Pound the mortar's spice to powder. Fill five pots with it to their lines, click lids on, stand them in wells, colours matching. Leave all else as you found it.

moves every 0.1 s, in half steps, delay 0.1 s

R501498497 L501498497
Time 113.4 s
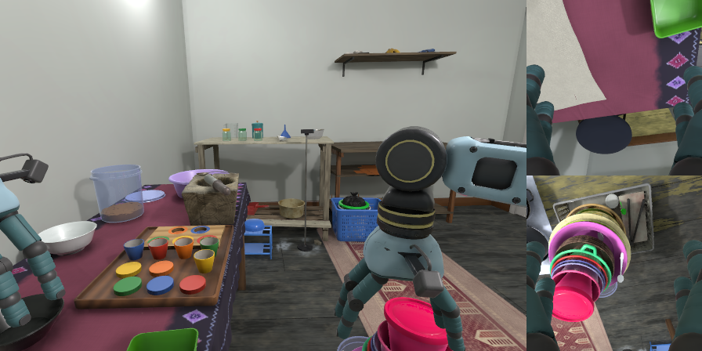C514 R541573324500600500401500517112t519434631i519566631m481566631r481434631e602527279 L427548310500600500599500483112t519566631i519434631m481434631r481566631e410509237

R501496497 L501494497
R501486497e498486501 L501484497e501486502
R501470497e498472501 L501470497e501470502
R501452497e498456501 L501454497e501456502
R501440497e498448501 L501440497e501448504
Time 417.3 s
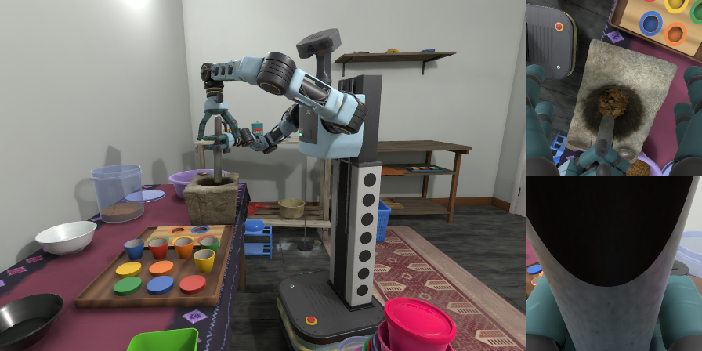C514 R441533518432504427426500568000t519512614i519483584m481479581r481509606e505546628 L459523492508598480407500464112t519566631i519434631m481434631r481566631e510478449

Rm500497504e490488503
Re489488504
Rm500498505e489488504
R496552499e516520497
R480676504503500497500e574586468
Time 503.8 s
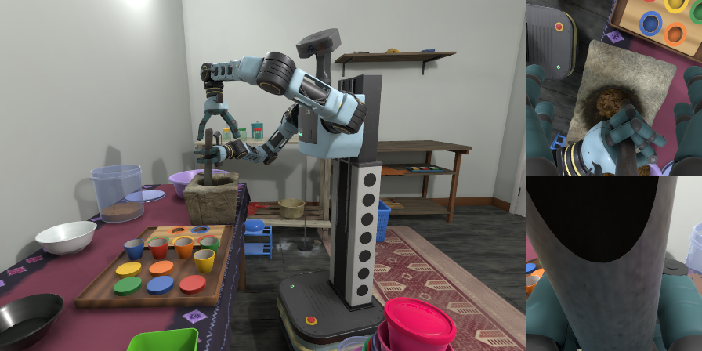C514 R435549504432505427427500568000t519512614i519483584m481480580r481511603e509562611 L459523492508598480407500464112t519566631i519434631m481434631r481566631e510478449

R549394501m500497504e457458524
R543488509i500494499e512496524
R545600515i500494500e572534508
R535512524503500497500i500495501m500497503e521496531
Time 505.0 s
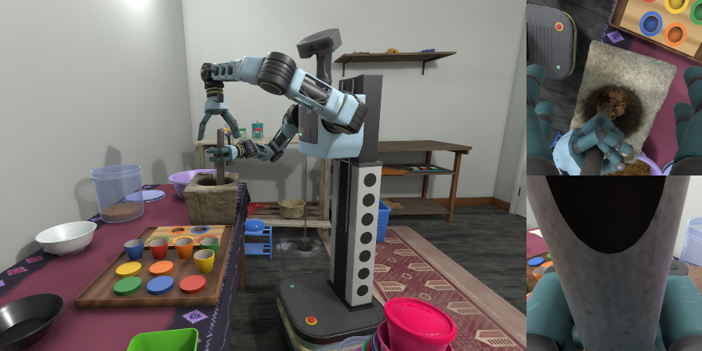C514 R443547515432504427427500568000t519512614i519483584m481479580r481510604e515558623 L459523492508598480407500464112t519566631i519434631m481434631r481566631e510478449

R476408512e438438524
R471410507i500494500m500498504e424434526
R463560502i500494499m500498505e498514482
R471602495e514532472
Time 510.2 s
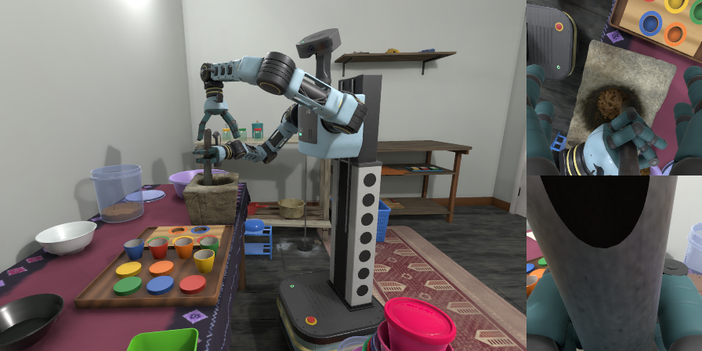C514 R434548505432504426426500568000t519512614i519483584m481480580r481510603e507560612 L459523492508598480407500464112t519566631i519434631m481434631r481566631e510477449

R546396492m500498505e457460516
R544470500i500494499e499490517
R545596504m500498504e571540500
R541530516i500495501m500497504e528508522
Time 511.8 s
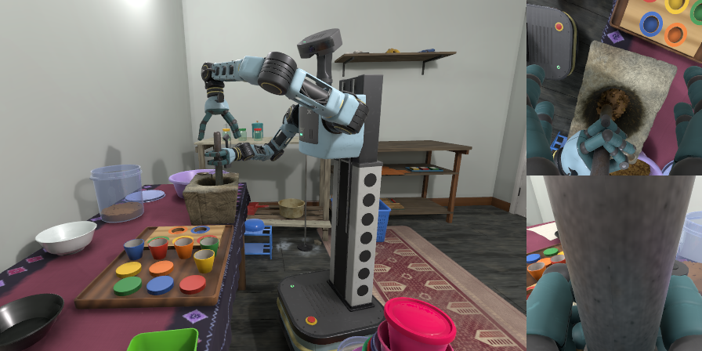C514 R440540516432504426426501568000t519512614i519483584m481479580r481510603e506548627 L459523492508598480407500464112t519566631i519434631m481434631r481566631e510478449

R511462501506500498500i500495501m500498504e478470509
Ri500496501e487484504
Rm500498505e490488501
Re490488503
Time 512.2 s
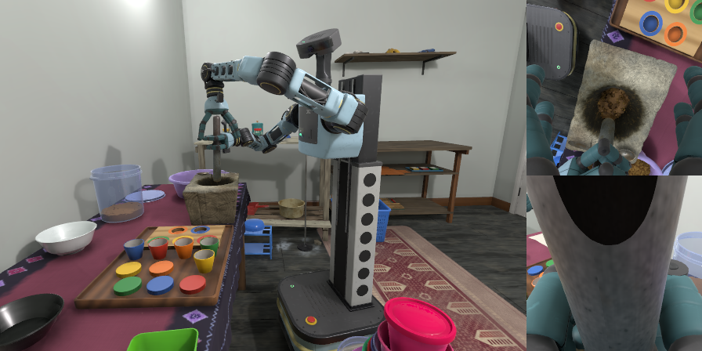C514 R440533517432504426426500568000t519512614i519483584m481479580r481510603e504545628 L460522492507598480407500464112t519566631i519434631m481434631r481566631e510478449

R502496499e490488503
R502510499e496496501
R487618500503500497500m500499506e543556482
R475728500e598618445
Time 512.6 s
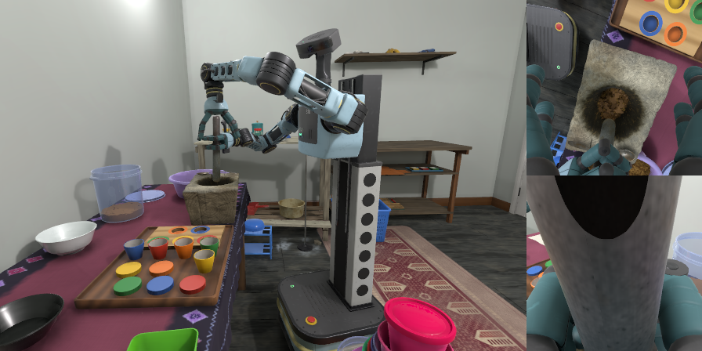C514 R440534517432504426426500568000t519512614i519483584m481479580r481510603e506548627 L460523492508598480407500464112t519566631i519434631m481434631r481566631e510477449

R473638494e545568464
R477438488r500508488e450466495
R484390482i500494499e427450502
R484506478e483510474
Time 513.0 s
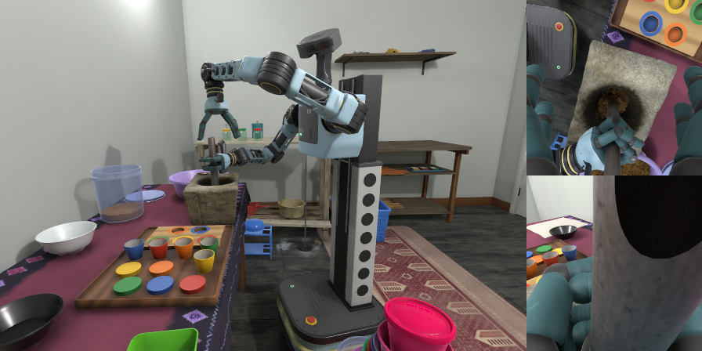C514 R434547516432503427427501568000t519512614i519483584m481480580r481510603e508554622 L460523492507598480407500464112t519566631i519434631m481434631r481566631e510477449

R488658476e552574439
R491574471i500494500m500498505r500508488e512538460
R502390466i500494499e426452492
R509422462e443470491
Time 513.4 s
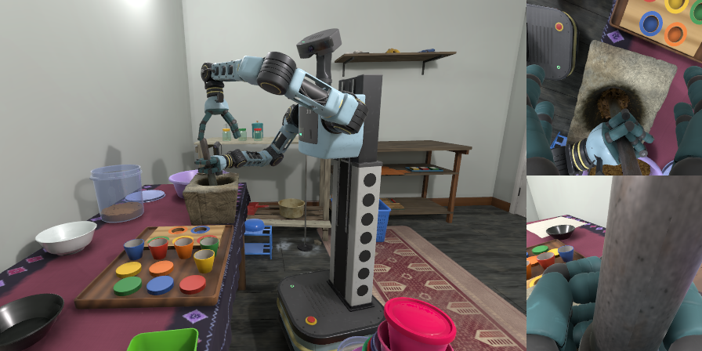C514 R431556512432505426426501568000t519512614i519483584m481480580r481510603e509560615 L460522492507598480407500464112t519566631i519434631m481434631r481566631e510478449

R512572458e523540453
R524572463e524536465
R533414471e456470493
R539432477504500499500r500508488e472480503
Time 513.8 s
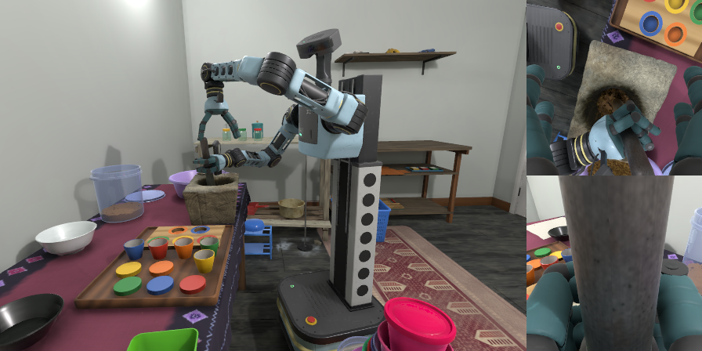C514 R433555505432506427427500568000t519512614i519483584m481480580r481510603e508561611 L460522492507598480407500464112t519566631i519434631m481434631r481566631e510478449

R540578481e555542476
R546572492e549534495
R547410504i500495501e469468521
R546430512i500494499m500498504e480472536
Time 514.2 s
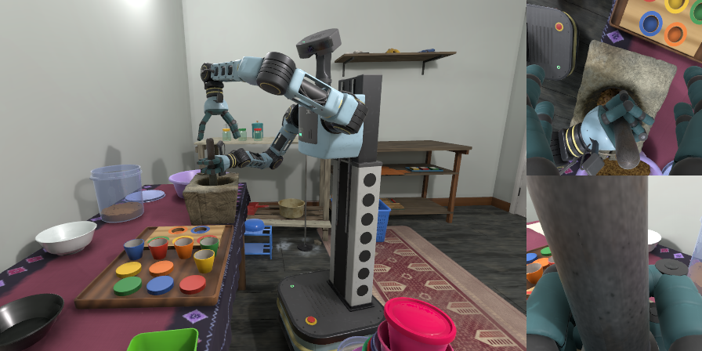C514 R439555503432506427427500568000t519512614i519483584m481480580r481511603e511563610 L460522492507598480407500464112t519566631i519434631m481434631r481566631e510477449

R541576516m500497504e568528510
R536572526i500495501e555516526
R527408533e463450548
R519424540m500497503e470452556
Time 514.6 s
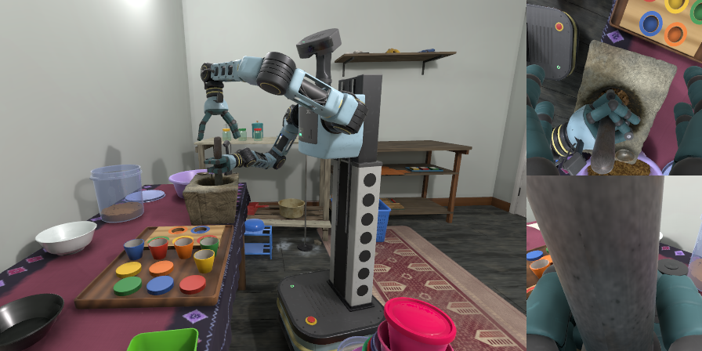C514 R445555506432505427426500568000t519512614i519483584m481480580r481510603e515563615 L460522492507598481407500464112t519566631i519434631m481434631r481566631e510477449

R510572539i500496501e555510522
R506590538e551508528
R494426533e454440546
R486410534m500496503e437430552
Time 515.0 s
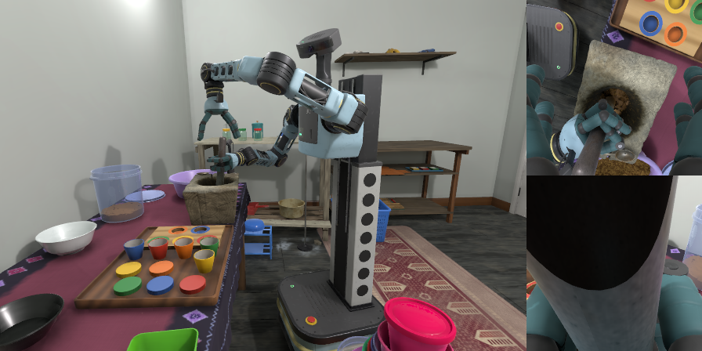C514 R445555512432504426426500568000t519512614i519483584m481480581r481510604e517561620 L460522492507598481407500464112t519566631i519434631m481434631r481566631e510478449

R474550531r500508488e514500512
R478612524m500496503r500508488e541524495
R476480512e467466515
R474384504i500495501m500497503e409416529
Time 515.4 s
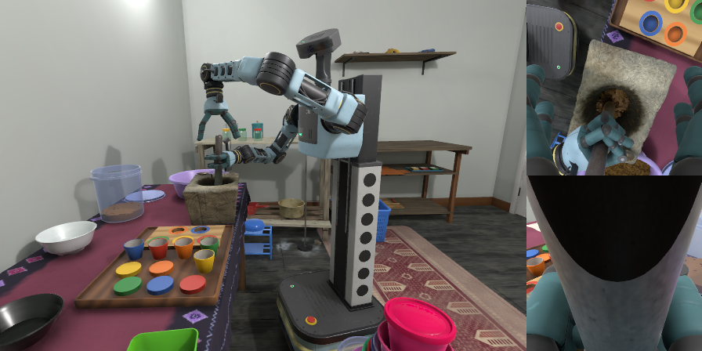C514 R441555516433504426426500567000t519512614i519483584m481479581r481510604e517559622 L460522492507598480407500464112t519566631i519434631m481434631r481566631e510477449

R461492498i500494499m500497504r500508488e461482498
R466608492m500498504r500508488e518538465
R475530481i500494500m500498505e479504480
R485378473e414436500
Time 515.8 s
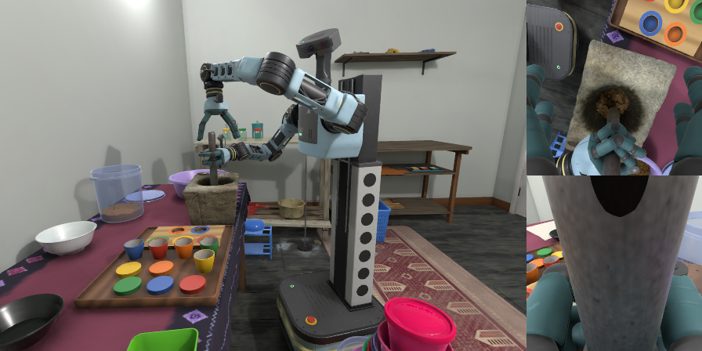C514 R434555516432504427426501568000t519512614i519483584m481479580r481510604e513559620 L460523492508598480407500464112t519566631i519434631m481434631r481566631e510478449

R489420472i500494499m500499506e439464492
R491564471e512536458
R499648471i500494500e553572443
R506496467i500495501e481504475
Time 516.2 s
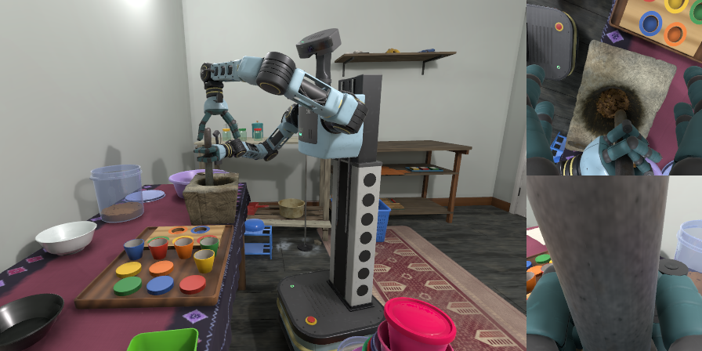C514 R431552511432505427427500568000t519512614i519483584m481480580r481510603e510560615 L460523492507598480407500464112t519566631i519434631m481434631r481566631e510478449

R518380465i500494499m500499506r500508488e428448498
R522478464e484500482
R531594465r500508488e546550460
R536512476i500494500e506514486
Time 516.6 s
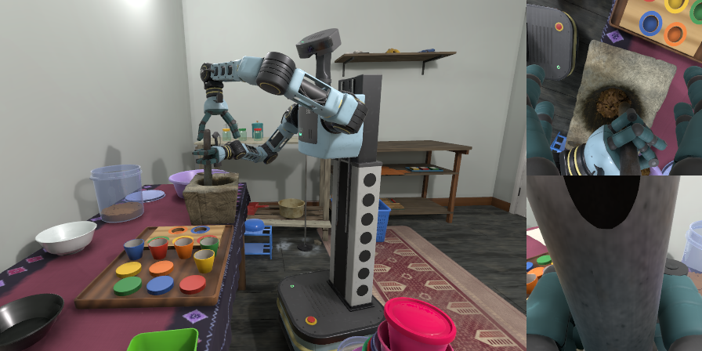C514 R433549505432505427427500568000t519512614i519483584m481480580r481510603e508561611 L459523492508598480407500464112t519566631i519434631m481434631r481566631e510478449

R544394486i500494499e455464510
R544488492m500498505e509502508
R547598497e569542492
R543512509i500495501e521504519
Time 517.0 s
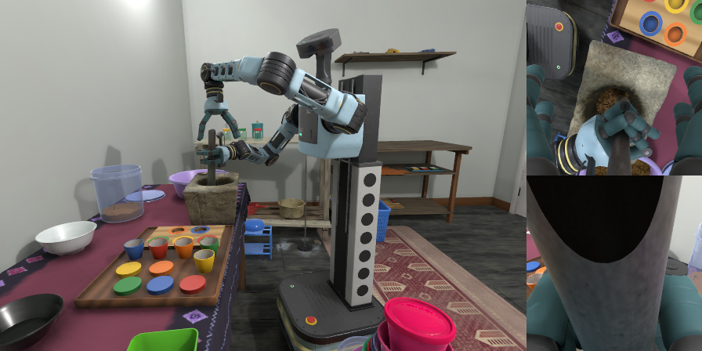C514 R438550503432505427427500568000t519512614i519483584m481480580r481511603e511563611 L459523492508598480407500464112t519566631i519434631m481434631r481566631e510478449

R542394520e458452541
R532484528i500494500m500498504e512488536
R531594532i500495501m500497504e574524520
R520508536503500497500i500496501e515484541
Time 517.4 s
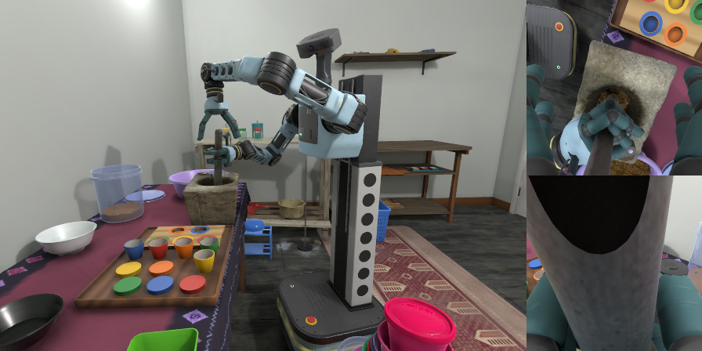C514 R444549506432505427427500568000t519512614i519483584m481480580r481510603e515563615 L459523492508598481407500464112t519566631i519434631m481434631r481566631e510478449

R514348536m500497503e425416554
R505318528504500499500e400404549
R509378514e428430530
R509450503m500497503e467468515
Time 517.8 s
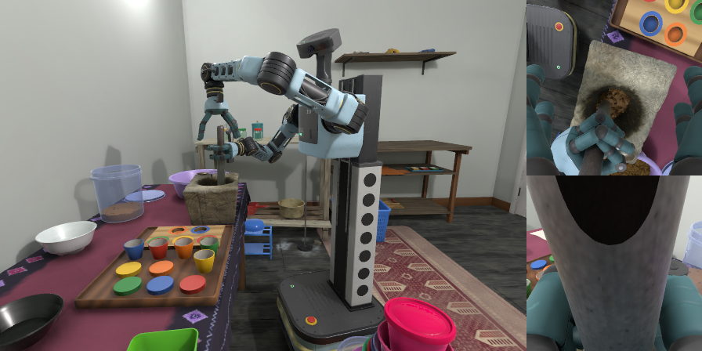C514 R445536511432505427427501568000t519512614i519483584m481480580r481510603e506553621 L459523492508598480407500464112t519566631i519434631m481434631r481566631e510478449

Re485484507
Re489490504
Re493490504
Re491490505
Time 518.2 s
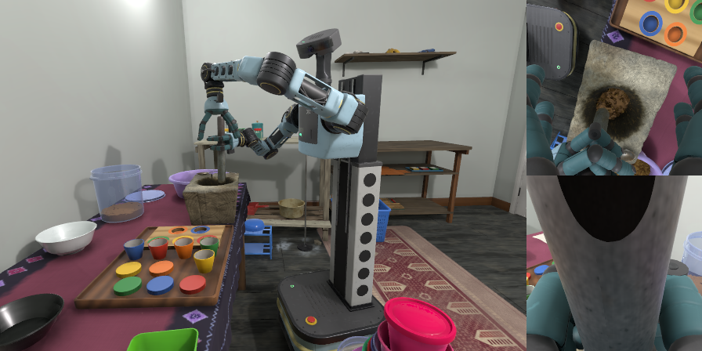C514 R446533511432504427426500568000t519512614i519483584m481480580r481510603e505552622 L460523492507598480407500464112t519566631i519434631m481434631r481566631e510477449

R504498501m500496503e492492507
R499588509503500497500e542526507
R493714523e620580489
R491678530e594554503
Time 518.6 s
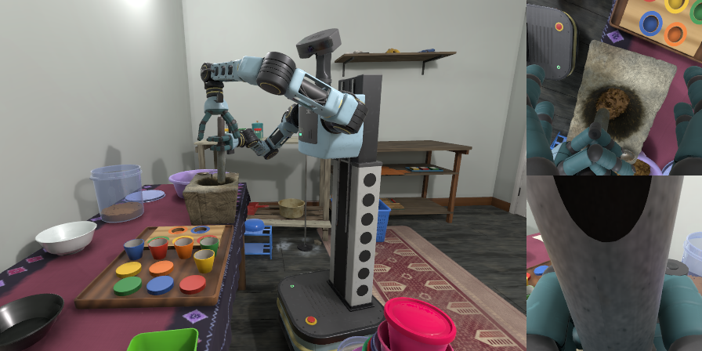C514 R445539512432504427427500568000t519512614i519483584m481480580r481510603e513557621 L460523492507598481407500464112t519566631i519434631m481434631r481566631e510477449

R488494529e484462535
R481396525e419412549
R466514519m500497504e484484509
R468612512e537538478
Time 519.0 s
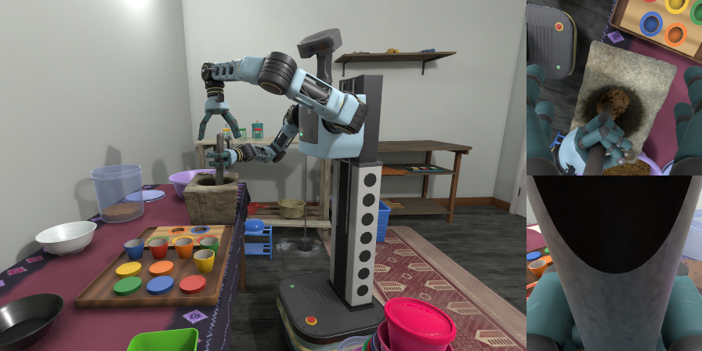C514 R441545516432504427426500568000t519512614i519483584m481479580r481510603e512554625 L459523492508598480407500464112t519566631i519434631m481434631r481566631e510478449

R473520500m500498505e489500491
R477374493e418434512
R475422487i500494499m500499506r500508488e441464500
R477566486e508530466
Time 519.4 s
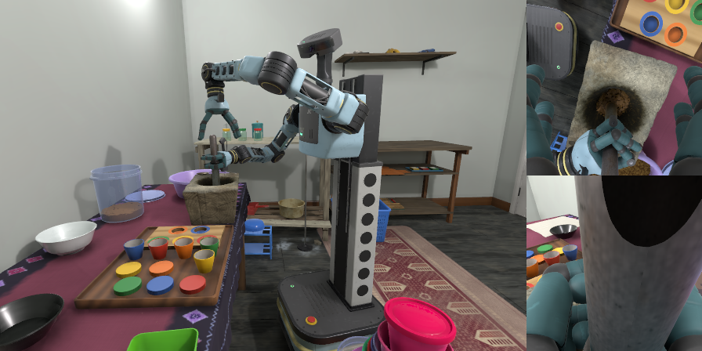C514 R435545516432504427427501568000t519512614i519483584m481479580r481510603e508553623 L460523492507598480407500464112t519566631i519434631m481434631r481566631e510478449

R484650482i500494500e546568447
R489498472i500495501m500499506e474500477
R497382465i500494499e416442500
R498478461e467496477
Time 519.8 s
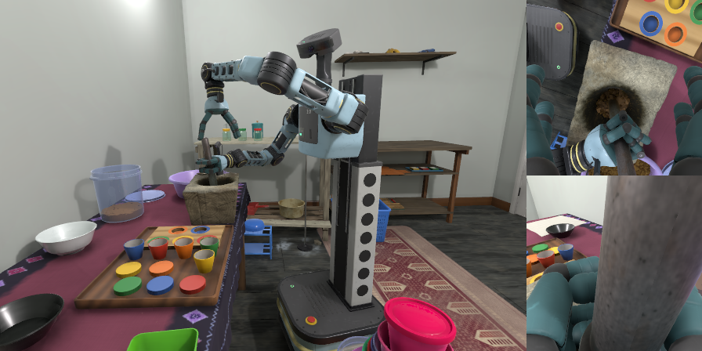C514 R432553513432505427427501568000t519512614i519483584m481480580r481510603e508558617 L460522492507598480407500464112t519566631i519434631m481434631r481566631e510478449

R508594460r500508488e526546452
R519512462e493514473
R531396467e444462497
R534484470m500499506r500508488e496504487
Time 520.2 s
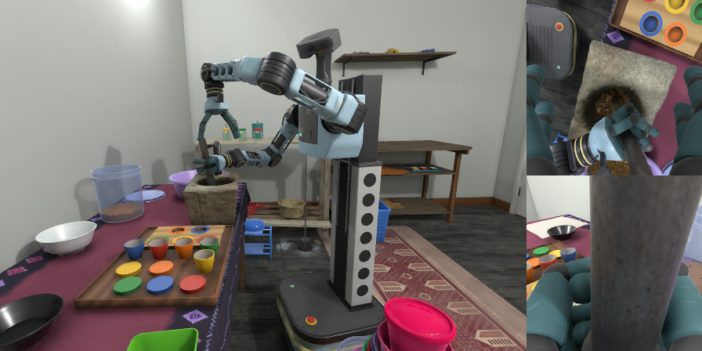C514 R432552507432505427427500568000t519512614i519483584m481480580r481510603e506560612 L460522492507598480407500464112t519566631i519434631m481434631r481566631e510478449

R540600474e558548471
R542514488i500494500m500498505e516512497
R546394500e461462521
R544486507i500494499e513496521
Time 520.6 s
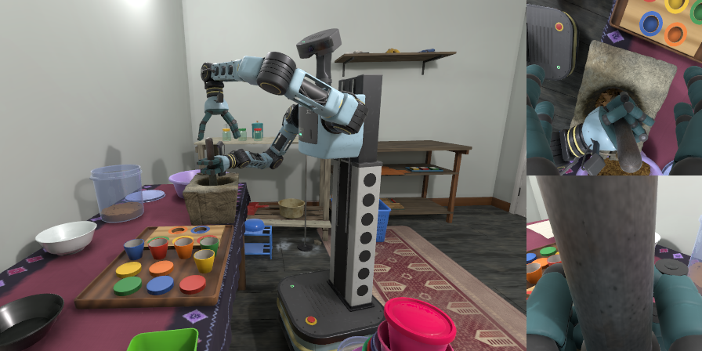C514 R438552503432505427427500568000t519512614i519483584m481480580r481511603e509562611 L460522492507598480407500464112t519566631i519434631m481434631r481566631e510477449

R546598512m500497504e573534506
R536514522i500495501e521498531
R531392532e453444551
R520478536i500496501e501476544
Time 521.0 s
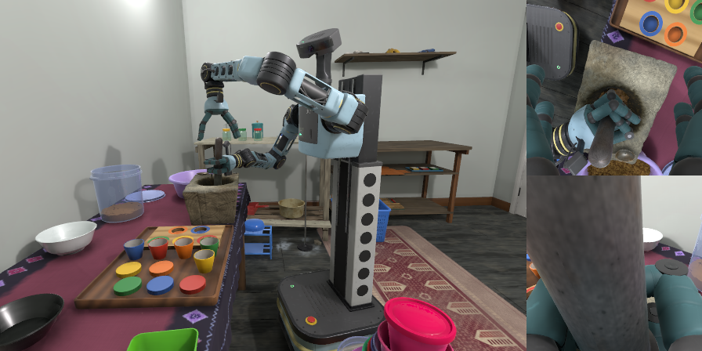C514 R444552506432505427427500568000t519512614i519483584m481480580r481510603e513562615 L460522492507598481407500464112t519566631i519434631m481434631r481566631e510478449

R518606536m500497503e571520519
R507534535e522488537
R499388536e437426554
R484452537m500497503e464452545
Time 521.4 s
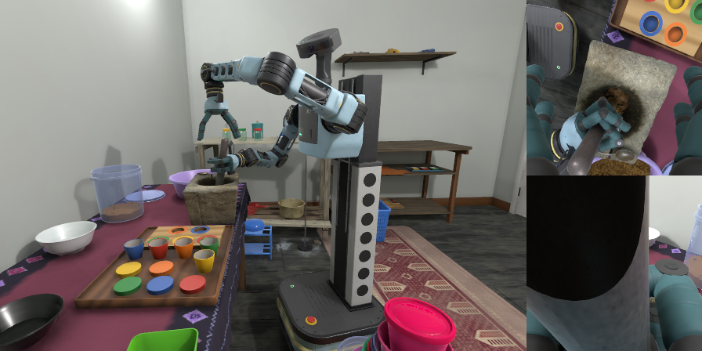C514 R446553512432504427426500568000t519512614i519483584m481480581r481510603e516560620 L460522492507598481407500464112t519566631i519434631m481434631r481566631e510478449

R481598533e547518502
R481578525e526508508
R478408516e431428533
R470412512i500495501m500497503r500508488e422430531
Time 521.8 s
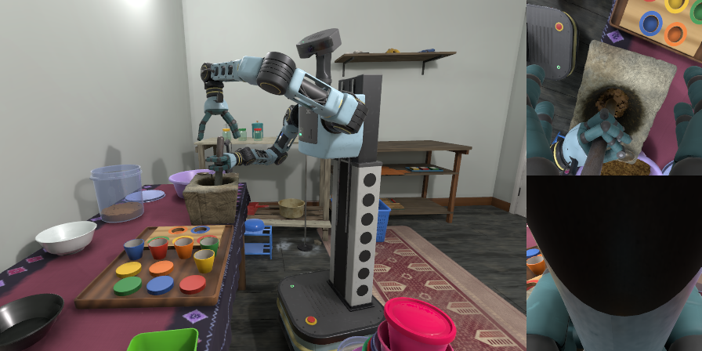C514 R442554516433504426426501567000t519512614i519483584m481479581r481510604e516558623 L460522492507598481407500464112t519566631i519434631m481434631r481566631e510478449

R462562506i500494499e500512485
R470606497r500508488e519534473
R476468485i500495501e452472494
R484380478i500494499m500498504
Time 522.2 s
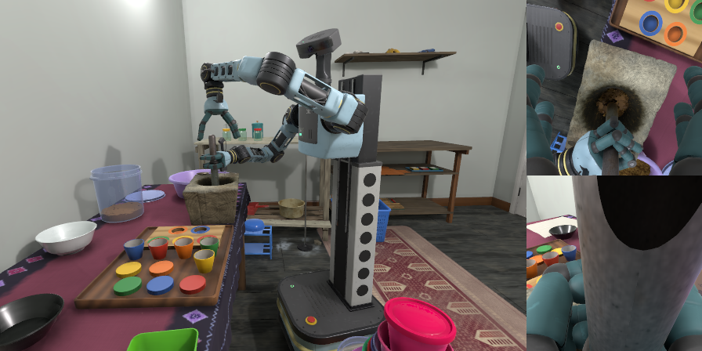C514 R435555517432504426426501568000t519512614i519483584m481479581r481510604e513558621 L460522492507598480407500464112t519566631i519434631m481434631r481566631e510477449

R479498473m500498505
R488612468
R497514463i500494500m500499506
R511392461i500495501
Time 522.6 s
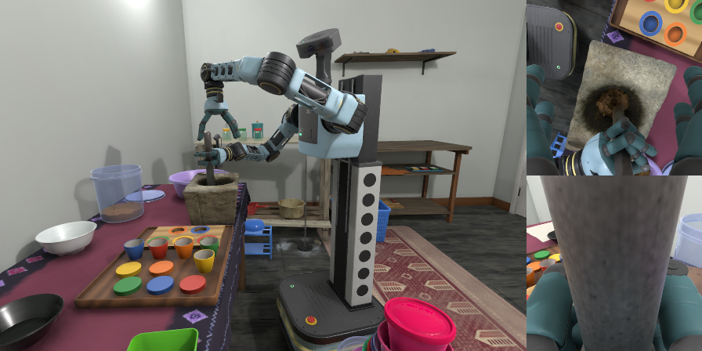C514 R431555512432504427427501568000t519512614i519483584m481479580r481510604e510559616 L460523492507598480407500464112t519566631i519434631m481434631r481566631e510477449

R514486460i500494499
R523598461
R530514469i500494500m500499506e508522474
R541396476i500494499e458472499
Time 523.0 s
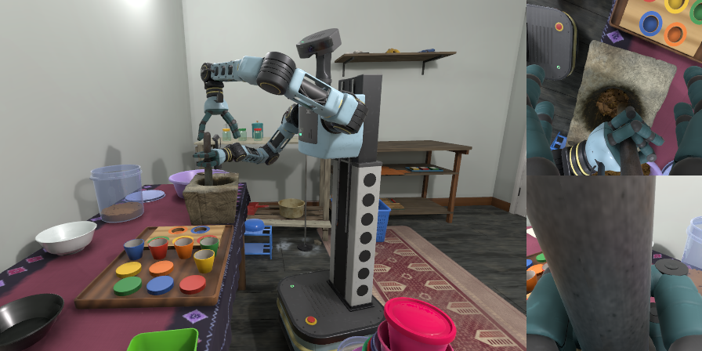C514 R433555506432504427426500568000t519512614i519483584m481480580r481510603e510562611 L460523492507598480407500464112t519566631i519434631m481434631r481566631e510477449

R541484483r500508488e509508495
R546598487e568544484
R545514502i500495501e520508510
R544350511m500498505e435442532
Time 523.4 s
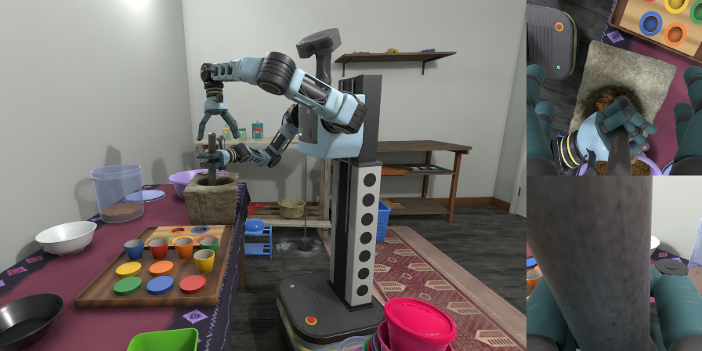C514 R439555503432505427427500568000t519512614i519483584m481480580r481511603e514565610 L460523492508598480407500464112t519566631i519434631m481434631r481566631e510477449

R531316511i500494500e408426534
R523380505i500495501m500497504e433446521
R515452501i500496501e467472509
R506480500e485488505
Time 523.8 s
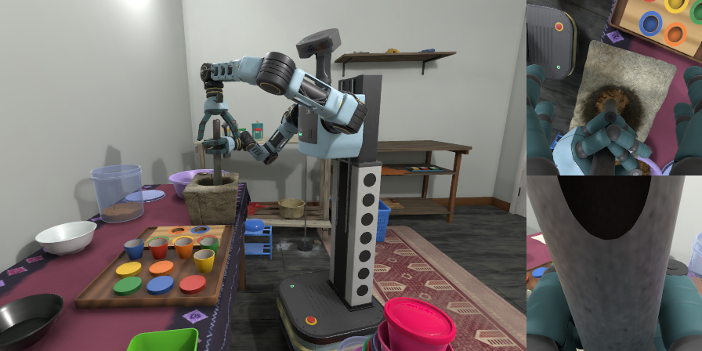C514 R443534505432505427427500568000t519512614i519483584m481480580r481510603e503557613 L459523492508598480407500464112t519566631i519434631m481434631r481566631e510478449

Rm500497503e488490502
hold
hold
Rm500496503
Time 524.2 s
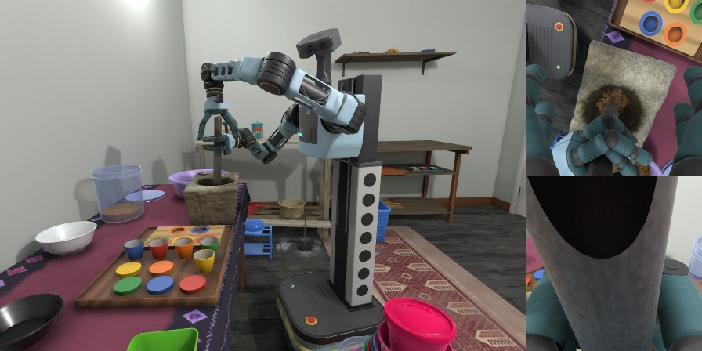C514 R443533505432504427426500568000t519512614i519483584m481480580r481510603e503557613 L459523492508598480407500464112t519566631i519434631m481434631r481566631e510478449

R508568504m500496502e534522508
R514702510e620572495
R523682520e612558510
R522490531e502478539
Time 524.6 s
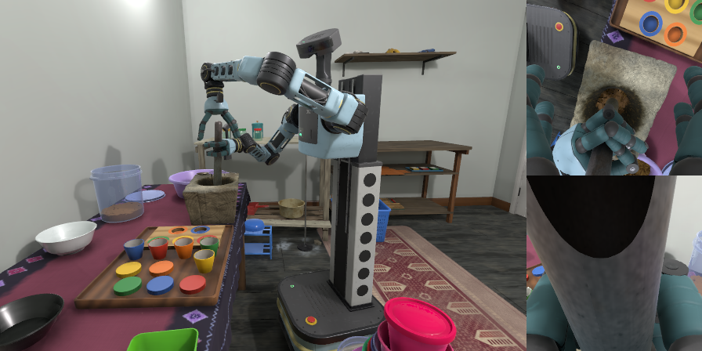C514 R443550506432504427427501568000t519512614i519483584m481480580r481510603e517565613 L460523492507598481407500464112t519566631i519434631m481434631r481566631e510478449

R520416538e456442558
R506532538e524490534
R503612537e561516520
R492492534e487466538
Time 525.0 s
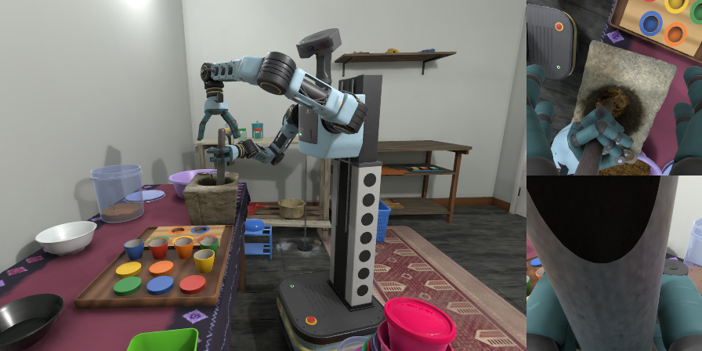C514 R445552512432504427427500568000t519512614i519483584m481480580r481510603e519563619 L459523492508598481407500464112t519566631i519434631m481434631r481566631e510478449

R486384530m500496503e422418552
R471494528m500497503r500508488e475470527
R471608522r500508488e533522491
R472538511m500498504e490494503
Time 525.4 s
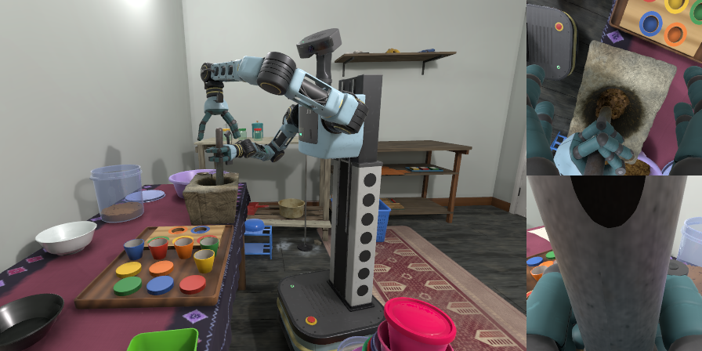C514 R441549516432504427427501568000t519512614i519483584m481479580r481510604e517559622 L459523492508598480407500464112t519566631i519434631m481434631r481566631e510478449

R475384500m500498505e411422524
R467450494i500494499e439460507
R465596488m500499506e512534460
R477574480e500526468
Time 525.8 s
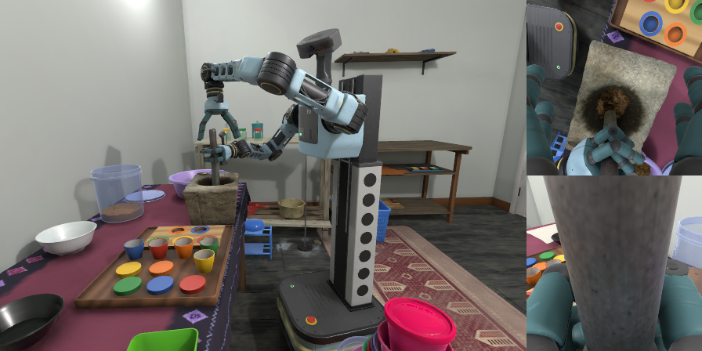C514 R435546516432505427427501568000t519512614i519483584m481479580r481510603e511556622 L459523492508598480407500464112t519566631i519434631m481434631r481566631e510478449

R489408472i500494500e427448494
R493420466i500494499m500499507e430456497
R492572461m500500507e509538451
R504586461e518542457
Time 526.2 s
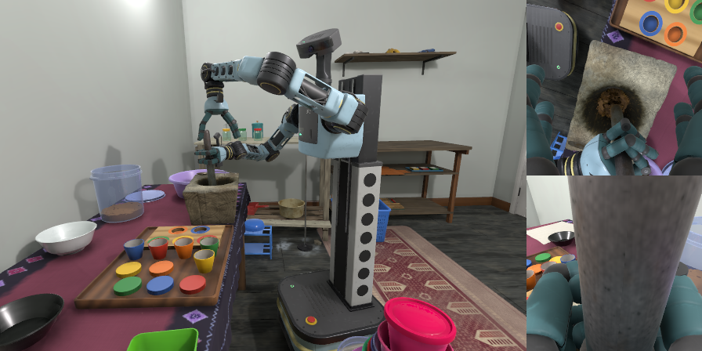C514 R432545512432504427427500568000t519512614i519483584m481480580r481510603e506556617 L459523492508598480407500464112t519566631i519434631m481434631r481566631e510478449

R517426463i500494500r500508488e449470485
R529420466i500494499m500499506e453468496
R531566465r500508488e535542464
R538584473m500498505e541544476
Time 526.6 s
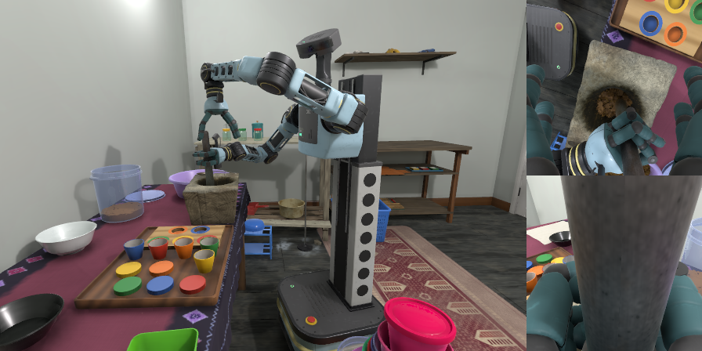C514 R433546506432504427427500568000t519512614i519483584m481480580r481511603e505559613 L459523492508598480407500464112t519566631i519434631m481434631r481566631e510477449

R544424486i500495501e468472504
R545420496i500494499m500498505e469468522
R544566500e558532496
R547582508i500494500m500497504e558532511
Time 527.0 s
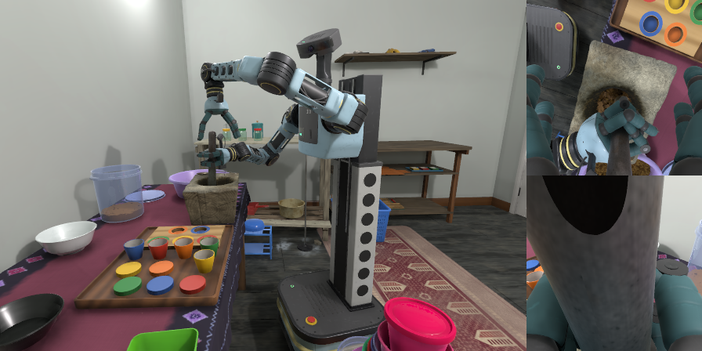C514 R439546503432505427427500568000t519512614i519483584m481480580r481511603e508561612 L459523492508598481407500464112t519566631i519434631m481434631r481566631e510478449

R540420521i500495501e472460536
R534418529m500497503e468454550
R525560532i500496501e555514522
R522594535m500496503e564518528
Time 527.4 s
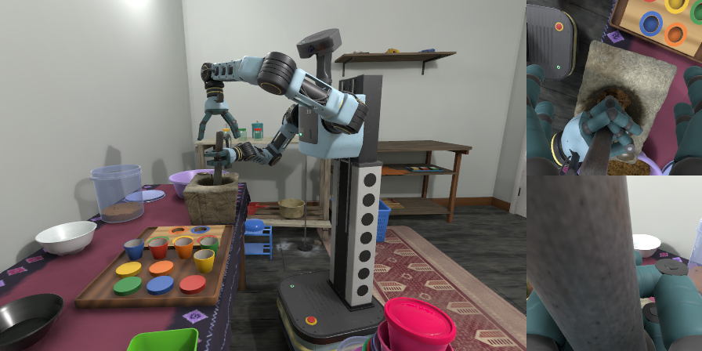C514 R444546506432505427427500568000t519512614i519483584m481480580r481511603e511560617 L459523492508598481407500464112t519566631i519434631m481434631r481566631e510478449

R510432539i500495501e472444549
R501408542e451430558
R489546537502500499500i500496501e528500521
R488610533e553524508
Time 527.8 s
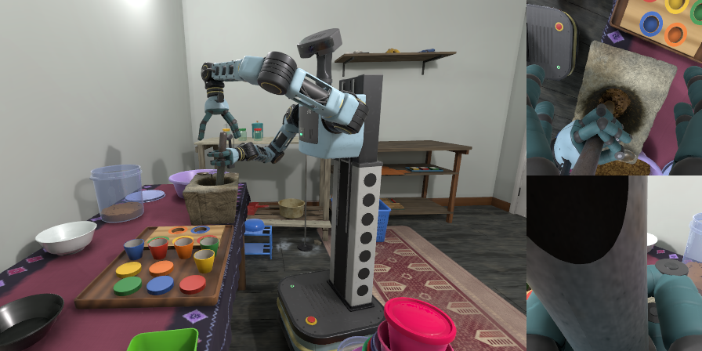C514 R445545513432505427427500568000t519512614i519483584m481479580r481510603e513557623 L459523492508598481407500464112t519566631i519434631m481434631r481566631e510478449

R483480524e477462526
R477382520505500496500m500497503r500508488e415408542
R465486515m500497504e467472515
R468614510m500498504e537544471
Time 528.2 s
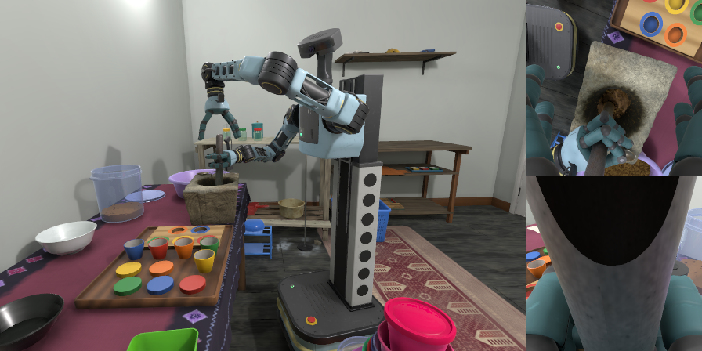C514 R441545516432503427427501568000t519512614i519483584m481479580r481510604e510552625 L459523491508598481407500464112t519566631i519434631m481434631r481566631e510478449

R474550498m500498505e503518482
R478384490
R478402484i500494499m500499506e436460497
R479534481e500526466
